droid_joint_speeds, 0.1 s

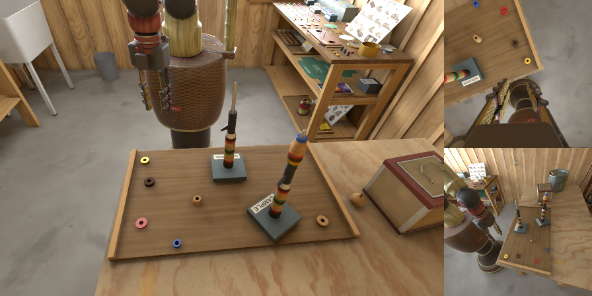R joints -6 6 16 125 -1 30 10, 455 46 215, 6 0 -100, -5 -100 0, 43. Torso joints 271. Camera 1018 332 622, -72 -10 -69, -18 98 4

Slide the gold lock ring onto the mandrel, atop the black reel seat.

[0.13, 0.23, 0.09, -0.16, -0.04, -0.16, 0.59, 0.67, 0.000]
